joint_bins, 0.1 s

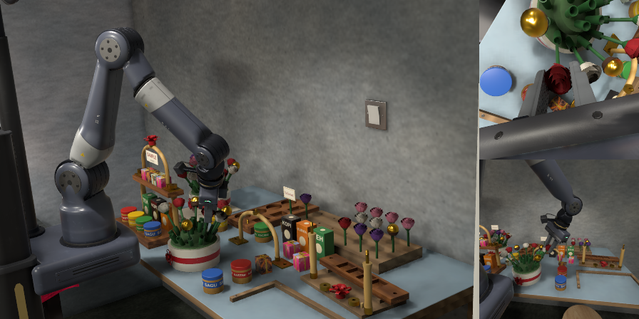R joints 55 30 105 27 65 -31, 316 -204 1007, 18 46 -87, 58 67 47, 27. Torso joints 575. Base. Camera -514 -1550 1557, 56 79 -25, 81 -59 -7

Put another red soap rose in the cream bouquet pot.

127 129 130 129 126 128 51 128 128 128 128
